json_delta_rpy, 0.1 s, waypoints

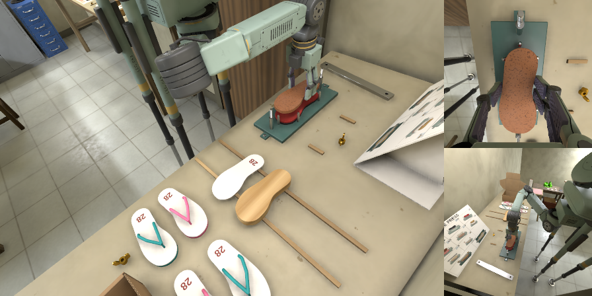R 516 138 82, 1 0 -100, 100 0 1, 60. Base. Camera 917 -437 632, -57 33 -76, 66 74 -17

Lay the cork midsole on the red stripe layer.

{"arm": {"position": {"x": 0.7, "y": 2.6, "z": -9.7}, "rotation": {"roll": -0.2, "pitch": -0.4, "yaw": 0.1}, "grip": 0.44}, "base": {"forward": 0.6, "left": 0.3, "turn_left": 0.0}}
